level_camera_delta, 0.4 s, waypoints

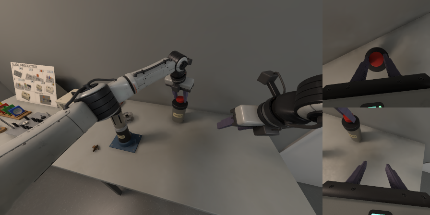R 261 322 259, 3 87 49, 100 0 -7, 66. L 113 375 506, 21 92 34, 85 0 -52, 48. Base. Head 7 41. Camera 553, 0 66 75, 100 0 0

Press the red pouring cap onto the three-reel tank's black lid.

R500500500 L499511499500500500540 B500500500
